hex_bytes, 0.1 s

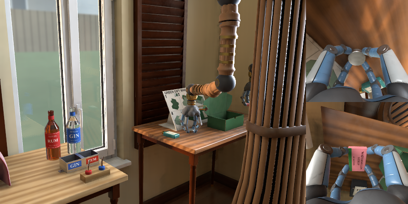R 788 486 2246, 0 100 0, -99 0 -14, 73, tips 0 -46 178, 48 3 178, 3 46 178, -47 -2 178. L 267 605 1928, 0 100 0, 82 0 -58, 51, tips 0 35 179, 36 0 179, 0 -36 179, -35 0 178. Base. Camera 623, 0 21 98, 100 -1 0

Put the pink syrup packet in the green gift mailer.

7FD7FF805800800800B4C80080080080080080080080080080080080080380C772800800800D12800800800800800800800800800800800800800800800
